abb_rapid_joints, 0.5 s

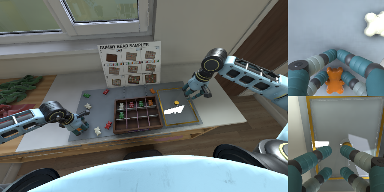R joints 62 75 -62 123 84 -94 -43, 395 -294 159, 0 0 -100, 0 100 0, 11, tips 19 -13 131, 19 14 131, -19 14 131, -19 -14 131. L joints 86 86 -117 127 -110 64 -109, 329 325 24, 1 -2 -100, -90 -43 0, 0, tips 18 7 131, 19 -5 131, -19 -19 131, -19 16 131. Torso joints 705. Base. Camera 123 -8 594, 56 -6 -83, -11 -99 0
T_ROB_R: MoveAbsJ [61.6,74.5,-61.9,122.9,83.9,-94.2,-43.5], vmax, fine, tool0;
T_ROB_R: g_MoveTo 10.9;
T_ROB_R: Set_thumb [18.6,-13.4,130.7];
T_ROB_R: Set_index [18.6,13.6,130.8];
T_ROB_R: Set_middle [-18.6,13.8,131.1];
T_ROB_R: Set_ring [-18.6,-13.7,130.8];
T_ROB_L: MoveAbsJ [86.4,85.7,-117.4,127.0,-109.7,64.4,-109.2], vmax, fine, tool0;
T_ROB_L: g_MoveTo 0.0;
T_ROB_L: Set_thumb [18.4,7.5,131.1];
T_ROB_L: Set_index [18.6,-5.4,131.2];
T_ROB_L: Set_middle [-18.6,-19.1,131.1];
T_ROB_L: Set_ring [-18.6,15.6,130.7];
Set_torso [705.4];
Set_base [0.0,0.0,0.0];

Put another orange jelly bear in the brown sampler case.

T_ROB_R: MoveAbsJ [62.1,74.5,-62.4,122.7,84.1,-94.2,-43.5], vmax, fine, tool0;
T_ROB_R: g_MoveTo 11.0;
T_ROB_R: Set_thumb [18.6,-13.1,130.7];
T_ROB_R: Set_index [18.6,13.0,130.8];
T_ROB_R: Set_middle [-18.6,13.3,131.0];
T_ROB_R: Set_ring [-18.6,-13.3,130.7];
T_ROB_L: MoveAbsJ [92.6,77.7,-111.6,132.8,-103.2,73.9,-80.0], vmax, fine, tool0;
T_ROB_L: Set_thumb [18.3,4.8,130.2];
T_ROB_L: Set_index [18.6,-1.0,129.6];
T_ROB_L: Set_middle [-18.6,-13.5,130.0];
T_ROB_L: Set_ring [-18.6,11.3,129.7];
Set_base [0.0,0.1,0.0];
